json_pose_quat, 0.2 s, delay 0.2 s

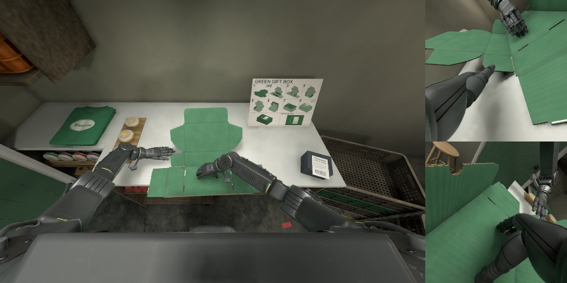R 400 25 833, 1 3 -100, -1 100 3, 81, tips 13 -11 103, 18 89 104, 4 90 105, -11 90 102, -24 88 86. L 505 297 826, 7 -16 -98, -37 91 -18, 23, tips 47 -87 62, 22 -118 85, 3 -128 86, -15 -122 82, -33 -101 74. Base. Head 0 55. Camera 122 -1 1563, 57 0 -82, 0 -100 0
{"right": {"position": [0.400, 0.025, 0.833], "rotation": [0.005, -0.004, 1.000, 0.014], "gripper": 0.081, "thumb": [0.013, -0.011, 0.103], "index": [0.018, 0.089, 0.104], "middle": [0.004, 0.090, 0.105], "ring": [-0.011, 0.090, 0.102], "little": [-0.024, 0.088, 0.086]}, "left": {"position": [0.505, 0.297, 0.826], "rotation": [0.016, -0.191, 0.978, -0.087], "gripper": 0.023, "thumb": [0.047, -0.087, 0.062], "index": [0.022, -0.118, 0.085], "middle": [0.003, -0.128, 0.086], "ring": [-0.015, -0.122, 0.082], "little": [-0.033, -0.101, 0.074]}, "base": [0.000, 0.000, 0.000], "head": [0.000, 0.960]}

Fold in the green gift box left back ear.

{"right": {"position": [0.399, 0.024, 0.823], "rotation": [0.000, -0.003, 1.000, -0.006], "thumb": [0.014, -0.009, 0.103], "index": [0.017, 0.089, 0.105], "middle": [0.002, 0.088, 0.108]}, "left": {"position": [0.433, 0.276, 0.844], "rotation": [0.019, -0.208, 0.974, -0.086], "thumb": [0.047, -0.087, 0.063], "index": [0.022, -0.120, 0.081], "little": [-0.034, -0.103, 0.071]}}
